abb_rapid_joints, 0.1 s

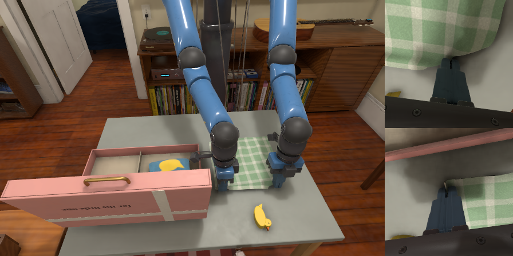R joints -13 41 42 0 -78 -77, 664 -80 16, 9 3 -100, -100 1 -9, 2. L joints -10 39 46 1 -79 10, 664 108 17, 10 -3 -99, 1 100 -3, 1. Torso joints 677. Base. Camera 1067 -193 662, -74 3 -68, 6 100 -2
T_ROB_R: MoveAbsJ [-13.0,41.3,41.9,0.3,-77.7,-76.5], vmax, fine, tool0;
T_ROB_R: g_MoveTo 2.3;
T_ROB_L: MoveAbsJ [-10.2,39.1,46.2,0.8,-79.3,9.5], vmax, fine, tool0;
T_ROB_L: g_MoveTo 1.2;
Set_torso [676.6];
Set_base [0.0,0.0,0.0];

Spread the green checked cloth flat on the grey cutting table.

T_ROB_R: MoveAbsJ [-12.8,43.3,38.3,0.3,-76.7,-76.6], vmax, fine, tool0;
T_ROB_R: g_MoveTo 22.3;
T_ROB_L: MoveAbsJ [-9.5,38.9,46.4,1.3,-79.5,8.6], vmax, fine, tool0;
T_ROB_L: g_MoveTo 23.2;
Set_base [0.0,0.1,0.0];
